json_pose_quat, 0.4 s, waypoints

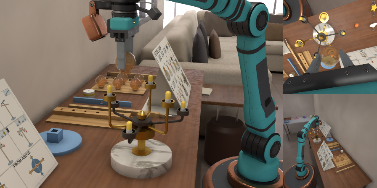R 382 669 329, 0 -1 -100, -23 97 -1, 57. Base. Camera -48 1437 537, 42 -85 -32, -89 -45 2
{"arm": {"position": [0.382, 0.669, 0.329], "rotation": [0.002, 0.114, -0.993, 0.004], "gripper": 0.057}, "base": [0.000, 0.000, 0.000]}

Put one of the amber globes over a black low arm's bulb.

{"arm": {"position": [0.331, 0.738, 0.267], "rotation": [0.007, 0.110, -0.994, 0.001], "gripper": 0.053}}
